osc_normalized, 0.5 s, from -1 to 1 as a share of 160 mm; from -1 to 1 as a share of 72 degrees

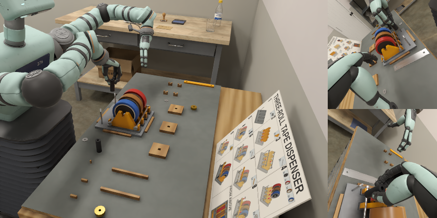R 419 100 162, 0 -1 -100, 50 87 -1, 10, tips 13 27 104, 20 50 105, 5 49 105. L 478 316 175, 0 0 -100, -31 95 0, 81, tips 12 26 93, 18 -105 94, 3 -106 95. Base. Camera 820 -727 621, -18 82 -54, 97 25 5

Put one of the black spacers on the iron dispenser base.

[-0.025, 0.152, -0.097, 0.000, 0.000, 0.000, 1.00, 0.000, 0.000, 0.000, 0.000, 0.000, 0.000, 0.000, 0.000, 0.000, 0.000, -0.002, 0.000, 0.000, 0.000, 0.000, -0.99, 0.000, 0.000, 0.000, 0.000, 0.000, 0.000, 0.000, 0.000, 0.000, 0.000, 0.000, 0.000]
